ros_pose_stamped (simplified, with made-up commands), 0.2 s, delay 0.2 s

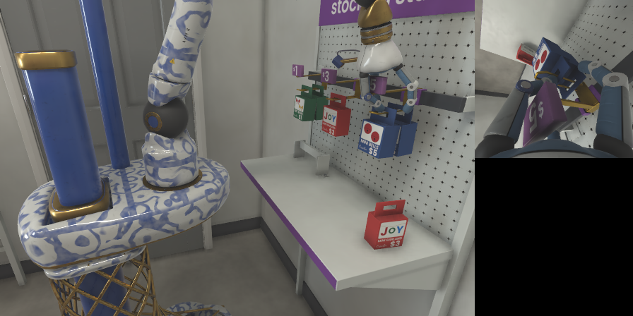R 505 -260 314, 28 -4 -96, 95 -14 28, 54, tips 0 -2 144, 44 26 147, -45 26 148. Base. Camera -79 -716 461, 39 84 -38, 90 -43 -2
pose: {position: {x: 0.5048, y: -0.2600, z: 0.3145}, orientation: {x: 0.749, y: 0.648, z: 0.094, w: 0.107}}
gripper: {position: 0.0542}
thumb: {thumb_x: 0.0000, thumb_y: -0.0020, thumb_z: 0.1444}
index: {index_x: 0.0445, index_y: 0.0255, index_z: 0.1475}
middle: {middle_x: -0.0448, middle_y: 0.0264, middle_z: 0.1475}
base: {forward: 0.0000, left: 0.0000, turn_left: 0.000}

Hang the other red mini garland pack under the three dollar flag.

pose: {position: {x: 0.5010, y: -0.2591, z: 0.3172}, orientation: {x: 0.749, y: 0.647, z: 0.094, w: 0.107}}
gripper: {position: 0.0602}
thumb: {thumb_x: 0.0000, thumb_y: -0.0018, thumb_z: 0.1437}
index: {index_x: 0.0485, index_y: 0.0284, index_z: 0.1467}
middle: {middle_x: -0.0488, middle_y: 0.0283, middle_z: 0.1468}
